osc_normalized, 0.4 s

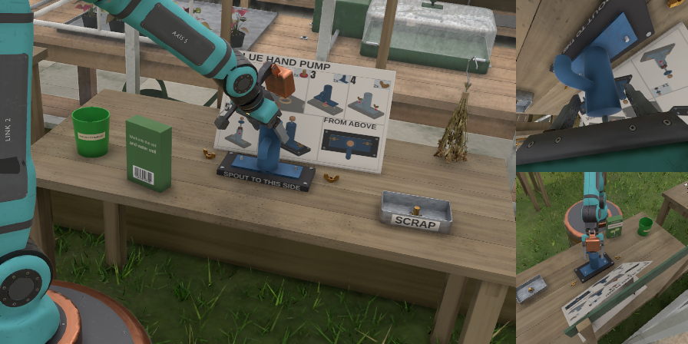R 546 -445 757, 48 -37 -79, 62 79 0, 80. Camera -863 -533 1437, 87 7 -49, 12 -99 8

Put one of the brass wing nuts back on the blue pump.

[-0.139, 0.104, 0.140, 0.012, 0.009, 0.000, -0.45]
